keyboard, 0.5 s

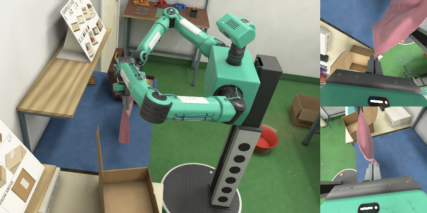R -37 979 1377, -13 68 -72, -99 -2 16, 2. L -46 926 1175, 12 95 -30, 93 0 37, 2. Base. Camera 2007, 8 61 79, 99 -13 0

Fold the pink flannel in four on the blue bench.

R> d9 r12 w2 i12 q2 l1 L> d8 f11 s7 e11
